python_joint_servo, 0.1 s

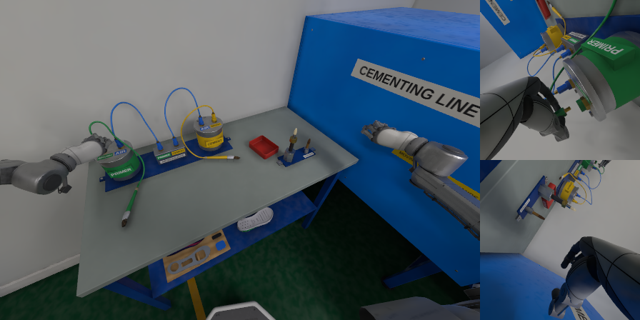R joints 1 65 -7 79 -14 24 -8, 661 -629 217, 93 -34 -13, 34 94 2, 27, tips 15 21 122, 17 81 123, 6 47 80, -11 43 71. L joints 78 77 -120 79 -85 -40 109, 750 476 195, 93 35 -14, -35 94 0, 0, tips 18 -42 120, 19 -69 122, 7 -48 68, -11 -46 60. Torso joints 762. Base. Camera 135 -11 643, 70 -9 -71, -13 -99 0
right.servo_j([0.011, 1.134, -0.119, 1.387, -0.242, 0.424, -0.139])
right.gripper.move(0.027)
right.move_thumb(0.015, 0.021, 0.122)
right.move_index(0.017, 0.081, 0.123)
right.move_middle(0.006, 0.047, 0.080)
right.move_ring(-0.011, 0.043, 0.071)
left.servo_j([1.353, 1.350, -2.091, 1.380, -1.489, -0.692, 1.897])
left.gripper.move(0.000)
left.move_thumb(0.018, -0.042, 0.120)
left.move_index(0.019, -0.069, 0.122)
left.move_middle(0.007, -0.048, 0.068)
left.move_ring(-0.011, -0.046, 0.060)
torso.move(0.762)
base.move(0.000, 0.000, 0.000)

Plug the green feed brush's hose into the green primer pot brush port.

right.move_middle(0.007, 0.047, 0.079)
left.servo_j([1.331, 1.335, -2.088, 1.357, -1.488, -0.711, 1.881])
left.move_thumb(0.018, -0.073, 0.103)
left.move_index(0.028, -0.029, 0.091)
left.move_middle(0.007, -0.048, 0.067)
